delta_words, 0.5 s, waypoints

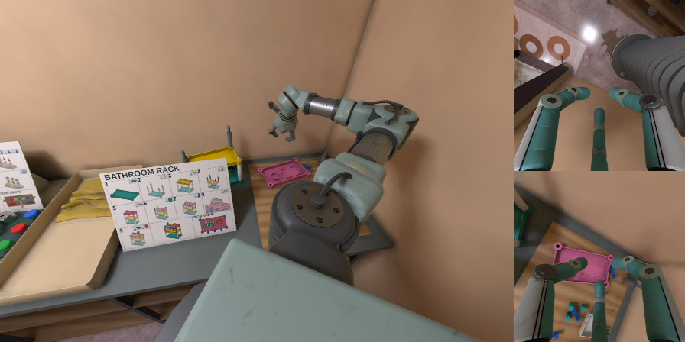R 116 425 706, 3 85 53, 99 -11 13, 41, tips 0 -29 147, 25 14 147, -25 15 147. L -382 318 -273, 0 100 0, 39 0 92, 34, tips 0 25 146, 21 -12 147, -21 -12 147. Base. Head -67 43. Camera 679, 0 68 73, 100 0 0

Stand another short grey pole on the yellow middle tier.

R right 132 down 27 away 16 tipaway 2 cw 34 tipleft 14 close 1i500500500m500500500 L right 0t500500500i500500500m500500500 B500500500
